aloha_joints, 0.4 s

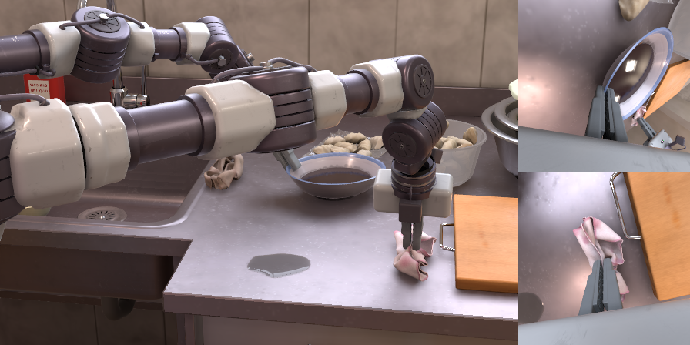R joints 90 5 -106 20 -67 22 70, 737 -157 20, 24 20 -95, 64 -76 0, 3. L joints 90 15 -118 24 -43 46 154, 764 176 34, 29 -49 -82, 42 -71 57, 2. Torso joints 686. Camera -139 -1018 627, 53 77 -37, 82 -57 -2
[1.567, 0.254, -2.052, 0.426, -0.742, 0.806, 2.693, 0.02, 1.577, 0.094, -1.848, 0.342, -1.169, 0.383, 1.229, 0.03, 0.686]

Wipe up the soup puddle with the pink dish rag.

[1.568, 0.256, -2.048, 0.430, -0.744, 0.806, 2.692, 0.00, 1.619, 0.209, -1.742, 0.603, -1.202, 0.244, 1.328, 0.00, 0.686]
